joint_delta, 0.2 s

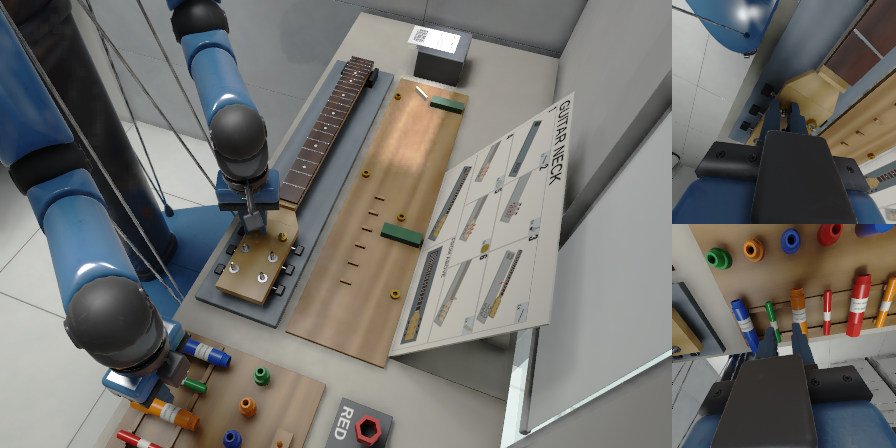R joints 35 2 109 0 -111 -35, 373 -425 83, 0 0 -100, -1 -100 0, 23. L joints -51 15 88 0 -103 162, 362 -129 59, 0 0 -100, 93 37 0, 14. Torso joints 725. Base. Camera 631 -537 742, -16 55 -82, 94 33 3

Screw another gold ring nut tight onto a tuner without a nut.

R500500499500500500500 L500500498500503233486 B500500500
